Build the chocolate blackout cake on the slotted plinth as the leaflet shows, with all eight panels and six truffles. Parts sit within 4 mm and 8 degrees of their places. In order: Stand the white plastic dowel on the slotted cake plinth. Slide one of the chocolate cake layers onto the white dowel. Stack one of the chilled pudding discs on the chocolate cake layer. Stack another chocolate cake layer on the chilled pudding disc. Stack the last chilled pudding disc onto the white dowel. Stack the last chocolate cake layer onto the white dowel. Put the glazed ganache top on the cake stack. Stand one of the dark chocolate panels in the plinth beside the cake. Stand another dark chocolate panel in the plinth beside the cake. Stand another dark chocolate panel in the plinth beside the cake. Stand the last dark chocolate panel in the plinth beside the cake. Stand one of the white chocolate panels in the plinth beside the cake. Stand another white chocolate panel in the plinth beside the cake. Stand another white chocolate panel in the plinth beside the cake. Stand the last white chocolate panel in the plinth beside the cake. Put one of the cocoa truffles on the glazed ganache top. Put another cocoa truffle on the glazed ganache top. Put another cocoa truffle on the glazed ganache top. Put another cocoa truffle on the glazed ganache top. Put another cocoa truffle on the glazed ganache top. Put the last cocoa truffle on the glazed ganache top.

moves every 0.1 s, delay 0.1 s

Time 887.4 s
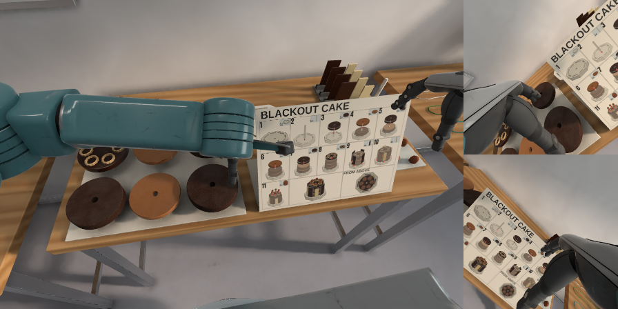C552 R592579332500600500483500598096t515488623i521606624m504606625e602478261 L497599326500600500518500402096t515512623i521394624m504394625e428547296 E490552

hold
L495501500498498497500
L488501501496495492500
L479502502493491487500
L473503503491488482500
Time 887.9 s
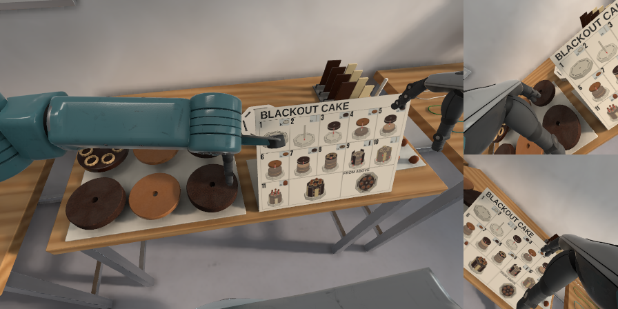C552 R592579332500600500483500598096t515488623i521606624m504606625e602478261 L493600326511599495524492403096t515512623i521394624m504394625e421550294 E490552

L469505503490486480500
L467505503489485480500
L467505502489484480500e458512475
L468505502489484480500
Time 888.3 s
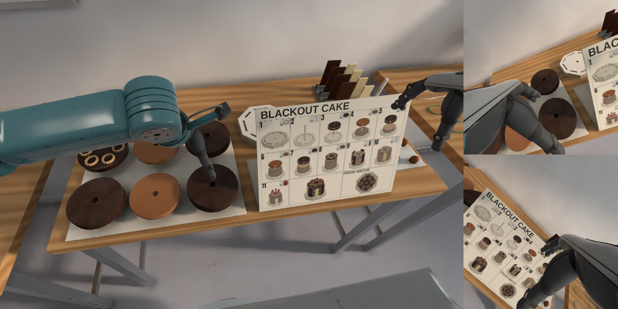C552 R592579332500600500482500598096t515488623i521606624m504606625e602478262 L480601327541590486539469413096t515512623i521394624m504394625e402556284 E490552

L468505501490483481500
L468505501490482482500
L468505501490481482500
L468505501489480483500
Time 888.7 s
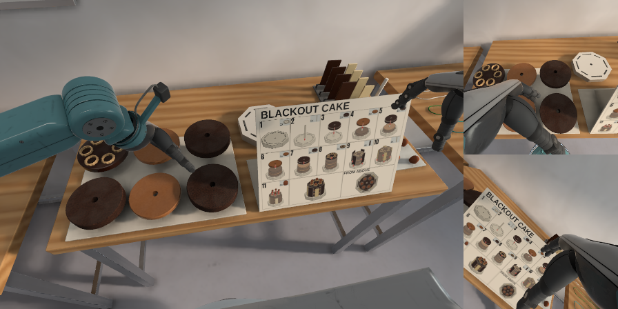C552 R592579332500600500483500598096t515488623i521606624m504606625e602478262 L468603327567573488547445431096t515512623i521394624m504394625e389561272 E490552

L469506501489480484500
L470506500490480484500
L470505500491479485500
L469505499490478486500
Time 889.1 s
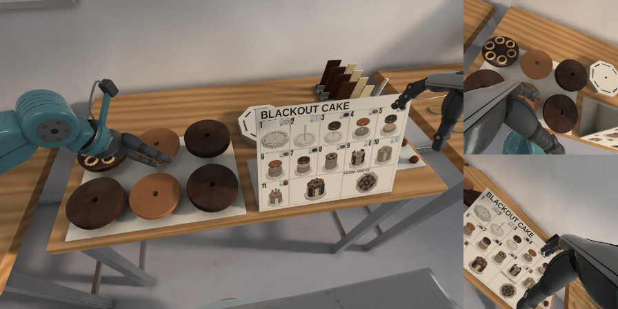C552 R592579332500600500483500598096t515488623i521606624m504606625e602478262 L456604328584554502549425456096t515512623i521394624m504394625e380564260 E490552

L470506499490478486500e484497474
L470506499491478487500
L471505499491477488500
L471504499491476488500
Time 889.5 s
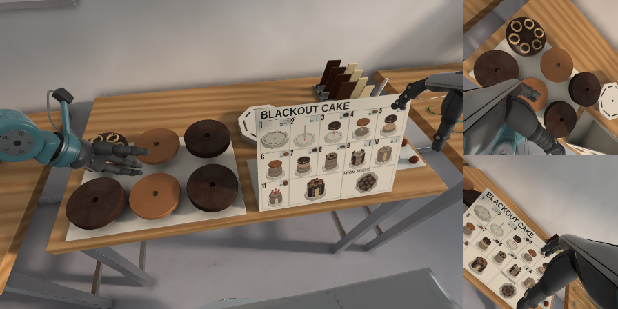C552 R592579332500600500483500598096t515488623i521606624m504606625e602478262 L443606328589539524543411483096t515512623i521394624m504394625e374563249 E490552

L472504498492476489500
L472505498492476490500
L473504498493476491500
L474504499493476492500
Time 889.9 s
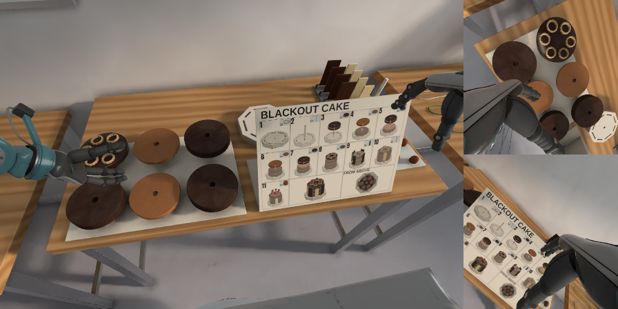C552 R592579332500600500483500598096t515488623i521606624m504606625e602478262 L429607329579529554529405509096t515512623i521394624m504394625e370561240 E490552

L478503499494479493500
L483502500496484495500
L490501500498490497500
L496501500
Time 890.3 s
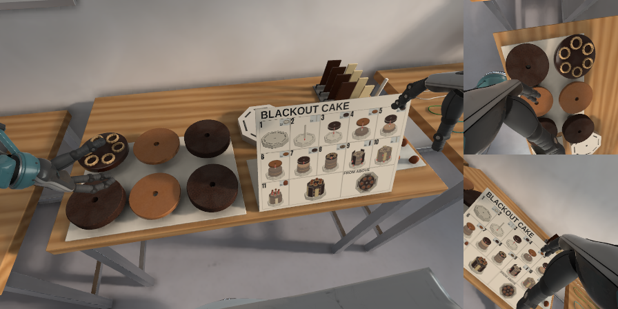C552 R592579332500600500483500598096t515488623i521606624m504606625e602478262 L423608329568527568519404519096t515512623i521394624m504394625e369559236 E490552

L499500500500499500500
L500500500
hold
B501497500
B505490500
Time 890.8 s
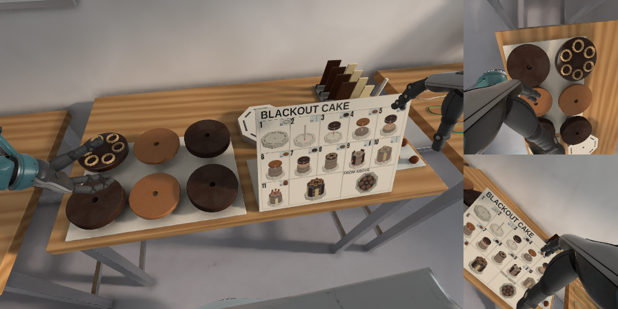C552 R592579332500600500483500598096t515488623i521606624m504606625e602478262 L423608329568527568519404519096t515512623i521394624m504394625e369559236 E490552

B510480500
B516469500
B520460500
B524453500
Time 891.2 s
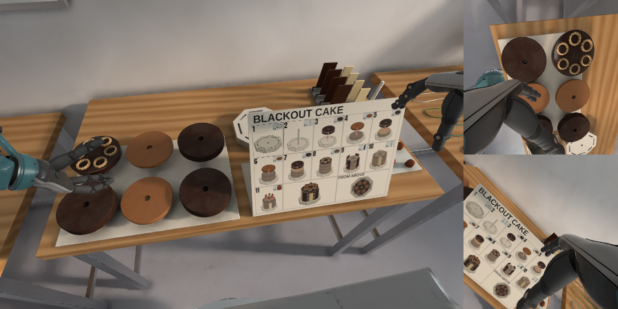C552 R592579332500600500483500598096t515488623i521606624m504606625e605478263 L423608329568527568519404519096t515512623i521394624m504394625e371559237 E490552

B526448500
B528444500
B529442500
B530441500
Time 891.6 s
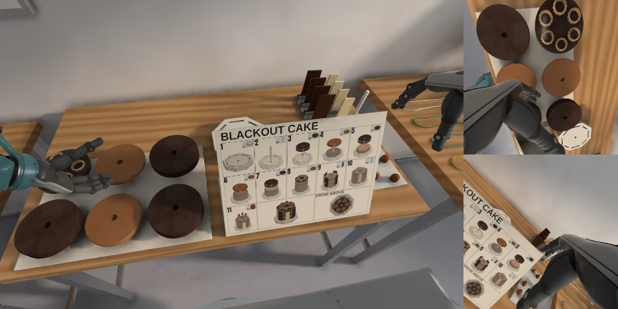C552 R592579332500600500483500598096t515488623i521606624m504606625e605478264 L423608329568527568519404519096t515512623i521394624m504394625e372559238 E490552

B529443500
B527446500
B525451500
B521458500
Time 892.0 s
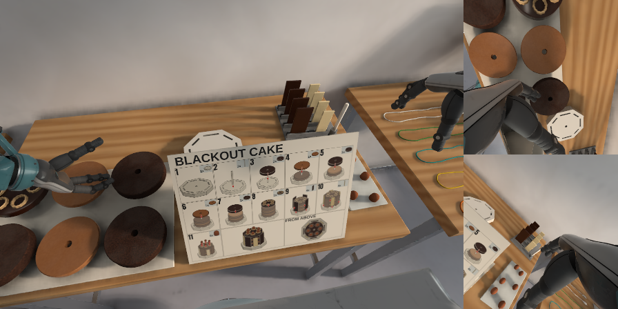C552 R592579332500600500483500598096t515488623i521606624m504606625e604478263 L423608329568527568519404519096t515512623i521394624m504394625e371559237 E490552

B517466500
B513475500
B508485500
hold
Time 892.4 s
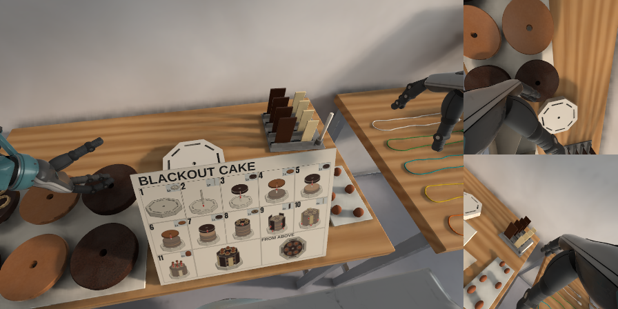C552 R592580332500600500482500598096t515488623i521606624m504606625e602478262 L423608329568527568519404519096t515512623i521394624m504394625e369559235 E490552

hold
hold
hold
hold
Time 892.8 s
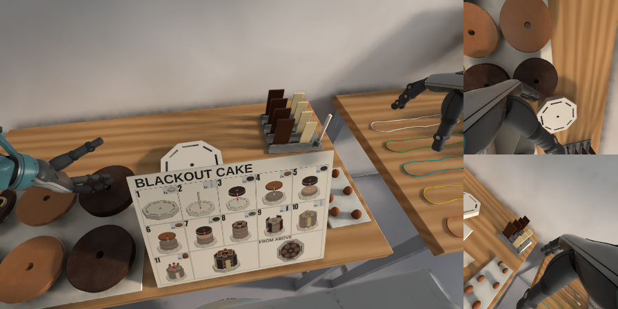C552 R592579332500600500483500598096t515488623i521606624m504606625e602478262 L423608329568527568519404519096t515512623i521394624m504394625e369559236 E490552

hold
hold
hold
R501500500
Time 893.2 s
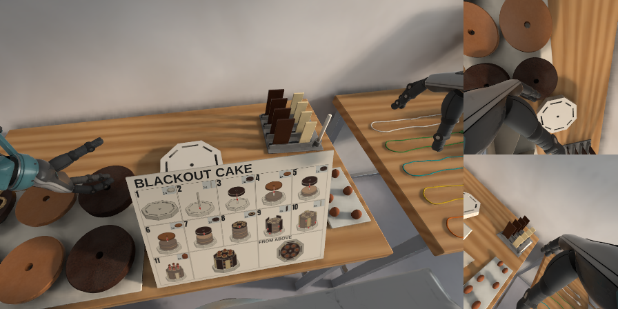C552 R592579332500600500483500598096t515488623i521606624m504606625e602478262 L423608329568527568519404519096t515512623i521394624m504394625e369559235 E490552

R505499502501501500500
R510498504502503500500
R517496505504505500500
R524496506505506501500
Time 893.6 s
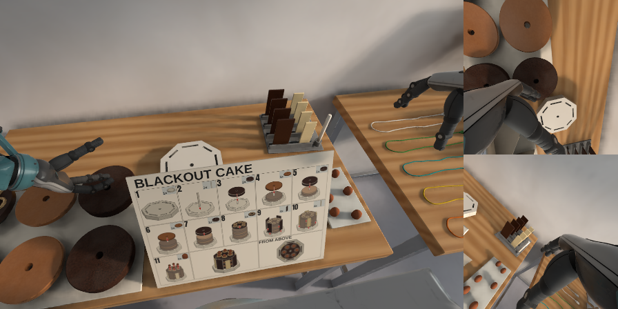C552 R595579333500600502485498599096t515488623i521606624m504606625e606480258 L423608329568527568519404519096t515512623i521394624m504394625e369559235 E490552

R529498507505508502500
R532501508505509502500e530527480
R532505508505510502500e537538477
R531510508504509503500e535543480
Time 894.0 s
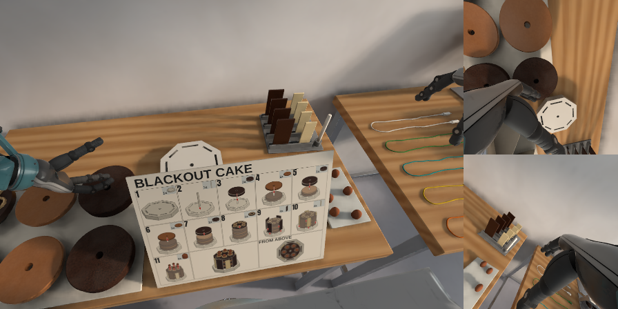C552 R607578337498600510497490599096t515488623i521606624m504606625e618491251 L423608329568527568519404519096t515512623i521394624m504394625e369559235 E490552

R527516509503509504500e532548486
R519523512501507504500e529554492
R510527516500505504500e524557501
R500530520498503504500e518557509
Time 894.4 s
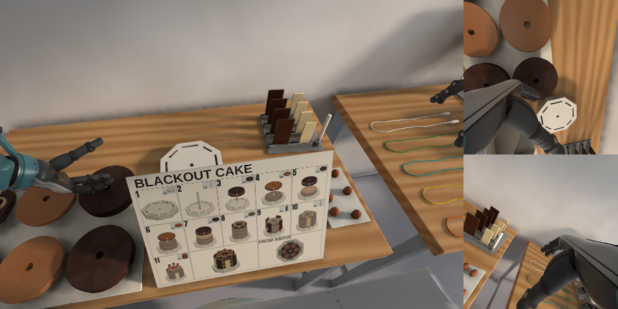C552 R616587341493599513509488599096t515488623i521606624m504606625e630513248 L423608329568527568519404519096t515512623i521394624m504394625e369559235 E490552

R489529524497500504500e511555520
R478527528497497503500e505551527
R469522531497495501500e500544533
R463516532497493499500
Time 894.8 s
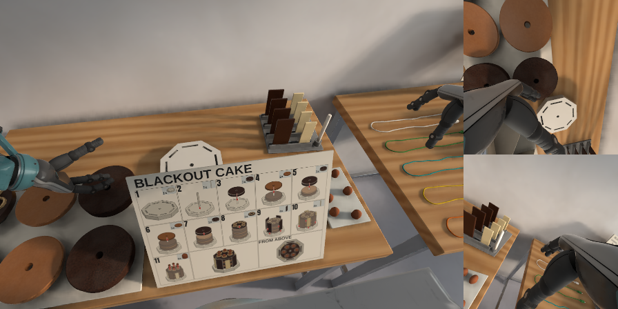C552 R608599353487599508507493600096t515488623i521606624m504606625e632534258 L423608329568527568519404519096t515512623i521394624m504394625e369559235 E490552

R460510532496492498500e489531540
R459503531497491497500e485522541
R460496529498490495500e483512539
R464493525499491494500e483508534
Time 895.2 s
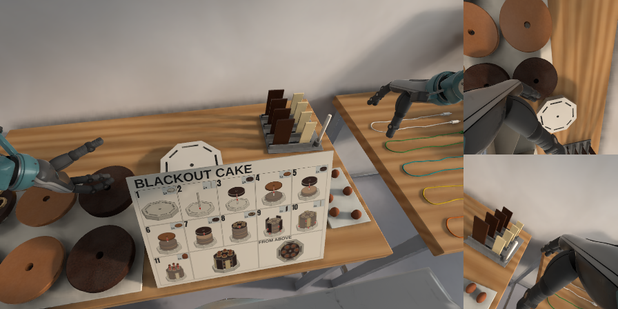C552 R593602365490600502495498600096t515488623i521606624m504606625e626544275 L423608329568527568519404519096t515512623i521394624m504394625e369559235 E490552

R469491521499492495500e484503529
R474491516500494495500e486498524
R480491512500495496500
R487493508500497497500
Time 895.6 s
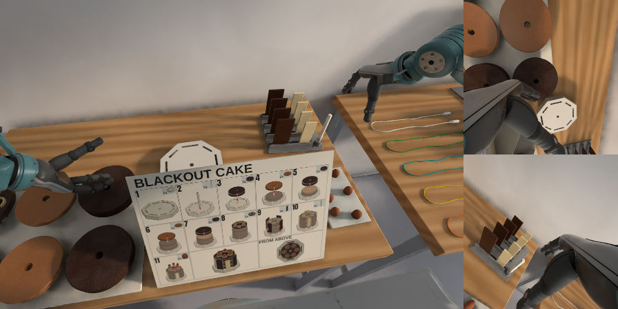C552 R581598373498600500485500599096t515488623i521606624m504606625e620544286 L423608329568527568519404519096t515512623i521394624m504394625e369559235 E490552

R494496504
R498499502
hold
R500500500
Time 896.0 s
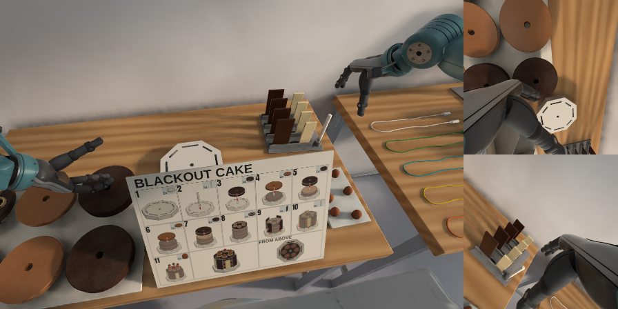C552 R578597375500600500483500599096t515488623i521606624m504606625e619544288 L423608329568527568519404519096t515512623i521394624m504394625e369559235 E490552

R500500499500499500500
hold
R500500500i498500500m500487500
Ri496500500m500461491
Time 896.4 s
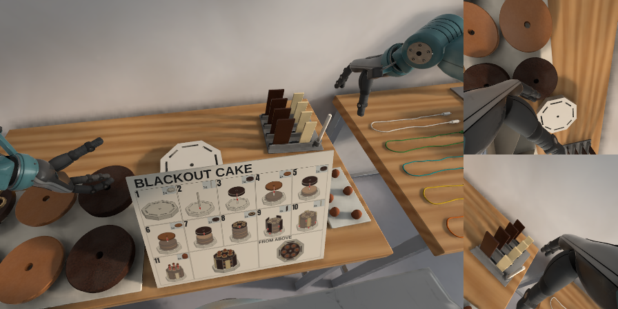C552 R578597375500600500482500598096t515488623i521606624m504604625e619544288 L423608329568527568519404519096t515512623i521394624m504394625e369559235 E490552

Ri495500500m501443468
Rm502452453
Ri498500500m502475459
hold
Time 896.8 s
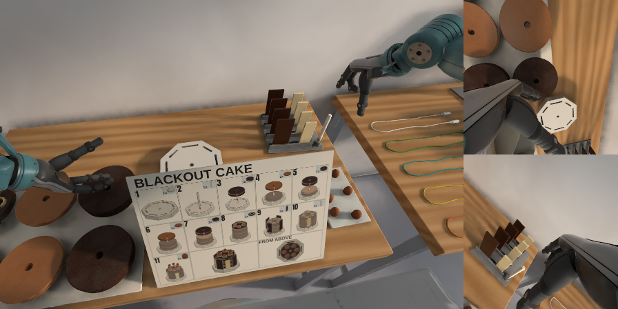C552 R578597375500600500482500598071t515488623i516604624m506544582e619544288 L423608329568527568519404519096t515512623i521394624m504394625e369559235 E490552

hold
Rm500500498
Rt500504501i499496501
R500502501t500510501i499490501
R500503503t500511501i500489501
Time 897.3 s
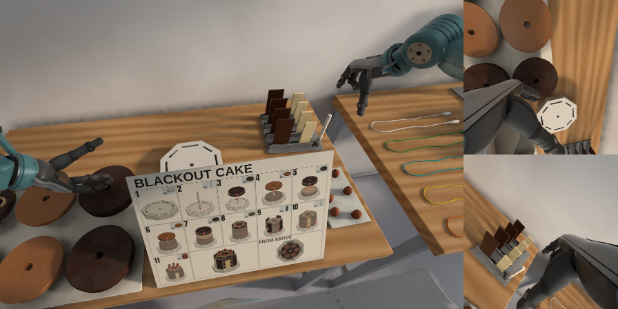C552 R578597375500600500482500598065t515492624i515601625m506544575e619544288 L423608329568527568519404519096t515512623i521394624m504394625e369559235 E490552

R499504503t500513500i500487500
R499505503t500512500i500487500
R500505504t500513500i500487500
R500505504t500514500i500487500
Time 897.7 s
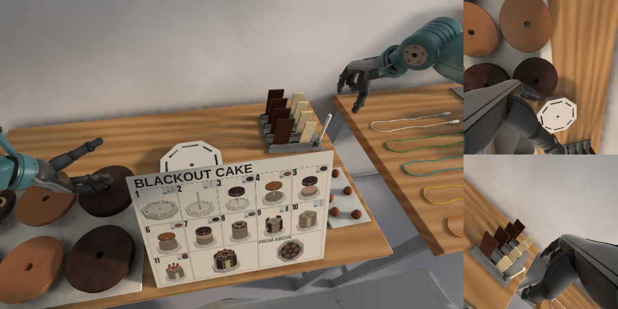C552 R578599376500600500482500598042t515507624i515584625m506544575e618545289 L423608329568527568519404519096t515512623i521394624m504394625e369559235 E490552

R499506505t500513500i500488500
R499507505t500510500i500490500
R499507506t500508500i500495500
R499507506t500501500i500497500
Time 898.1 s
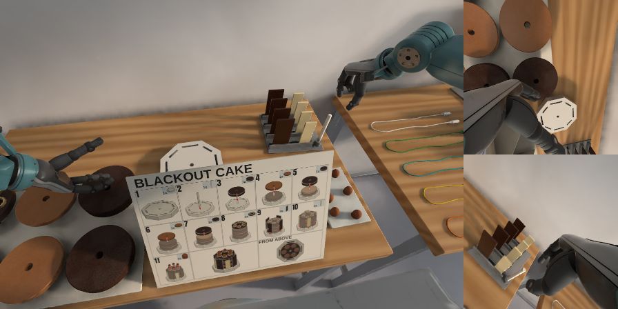C552 R578601378500600500482500598022t515520624i515572625m506543575e616546291 L423608329568527568519404519096t515512623i521394624m504394625e369559235 E490552

R499508506t500502500
R499509506t500502500i500496500m500500499
R499509506t500501500i500499500
R499508506t500503500i500498500
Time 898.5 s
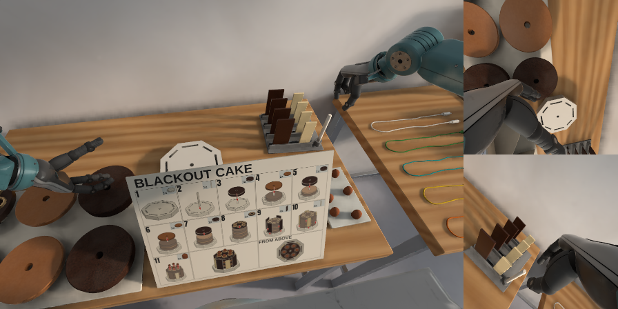C552 R577606381500600500482500598019t515522624i515570625m506543574e614548293 L423608329568527568519404519096t515512623i521394624m504394625e369559235 E490552

R499508506501499500500t500501500i500501500
R499508505m500500501
R499508504
R499508503
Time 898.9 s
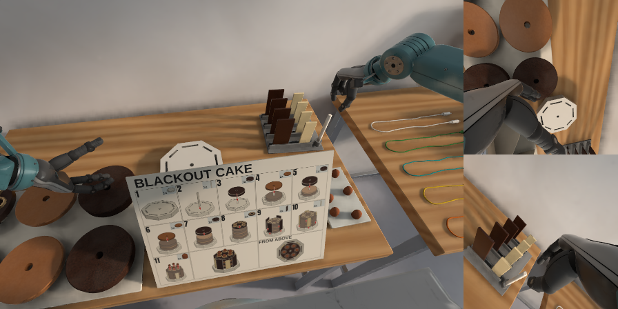C552 R577608383500600500481500598018t515524624i516570625m506543574e613550294 L423608329568527568519404519096t515512623i521394624m504394625e369559235 E490552

R500509503
R500508503
R500507502
R500507501
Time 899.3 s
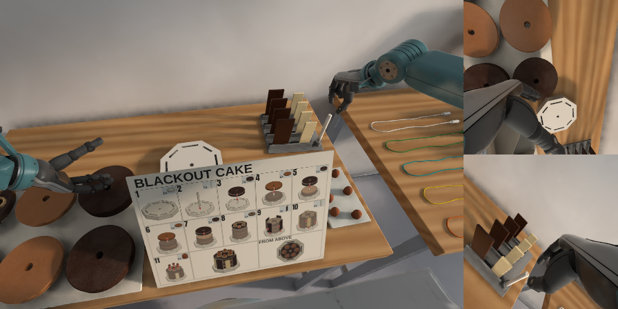C552 R577612384500600500481500598018t515524624i516570625m506543575e611551295 L423608329568527568519404519096t515512623i521394624m504394625e369559235 E490552

R499507501
R499506501
R500505500
R501504500
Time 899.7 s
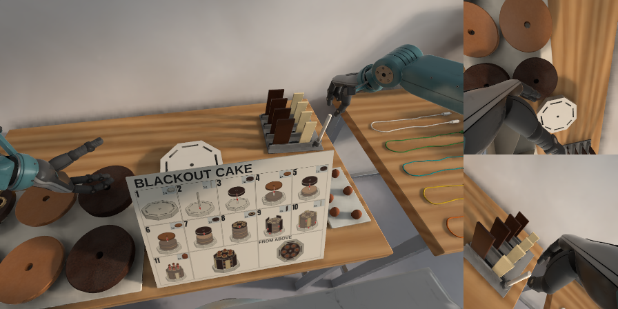C552 R577614385500600501481499598018t515524624i516570625m506543575e611552296 L423608329568527568519404519096t515512623i521394624m504394625e369559235 E490552

R500504500
R500503500
hold
hold
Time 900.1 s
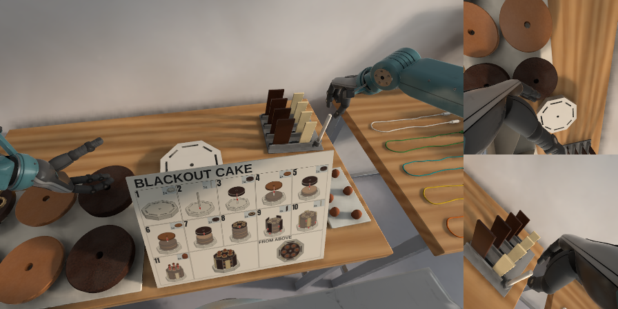C552 R577616385500600501481499598018t515524624i516570625m506543575e610553296 L423608329568527568519404519096t515512623i521394624m504394625e369559235 E490552

R500505500
R499511500499501500500
R499513500
R499512500
R500511500
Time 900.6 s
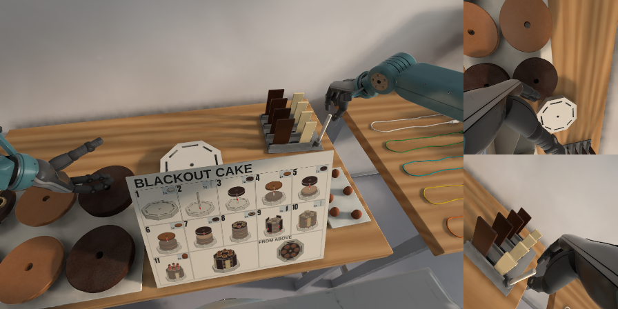C552 R577620384500600500482500598018t515524624i516570625m506543575e609554296 L423608329568527568519404519096t515512623i521394624m504394625e369559235 E490552

R500510500
R500506500e498499503
hold
hold
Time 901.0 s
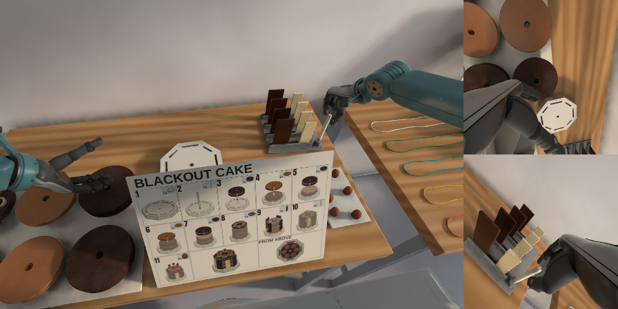C552 R576623384500600500482500598018t515524624i516570625m506543575e608555297 L423608329568527568519404519096t515512623i521394624m504394625e369559235 E490552

hold
Rt500505500i500495500
hold
R500500500t500505500
Rt500505500i500495500
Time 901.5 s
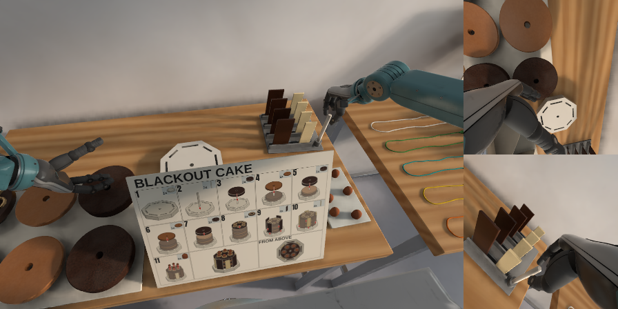C552 R576623385500600500482500598012t516527624i516567625m506543575e608555297 L423608329568527568519404519096t515512623i521394624m504394625e369559235 E490552

Ri500495500
Rt500504500i500495500
Rt499504500i500495500
Rt499504500i500495500
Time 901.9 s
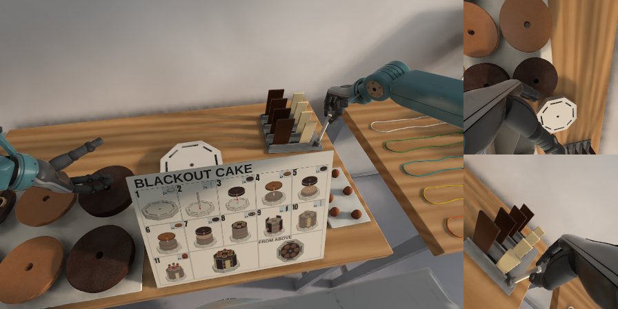C552 R576623384500600500482500598005t516532624i516561626m506543575e608555297 L423608329568527568519404519096t515512623i521394624m504394625e369559235 E490552

Rt499505500i500495500
Rt500505500i501494500
Rt501504499i501496499m500500499
Rt501507497i501492497m500500497
